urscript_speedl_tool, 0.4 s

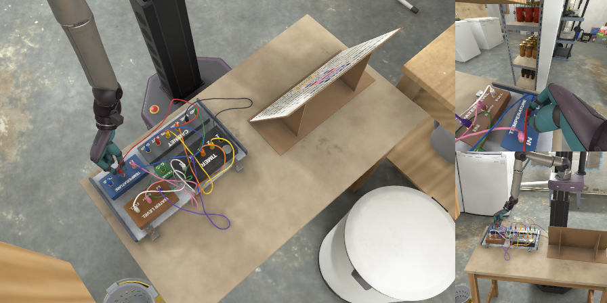R -374 1092 400, 38 83 -41, -77 3 -64, 0, tips 12 36 125, 16 57 127, 7 44 65, -10 42 58, -21 41 53. Base. Camera 1149, -5 92 38, 100 5 0

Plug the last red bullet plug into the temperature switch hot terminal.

speedl(in_tool([-0.002, -0.004, 0.004, 0.00, 0.00, 0.00]), a=5)
rq_move(255)
set_thumb([0.000, 0.015, -0.007])
set_index([0.002, -0.017, -0.008])
set_middle([0.000, 0.003, -0.002])
set_ring([0.000, 0.002, -0.004])
set_little([0.001, 0.002, -0.003])
set_base([0.000, 0.000, 0.000])
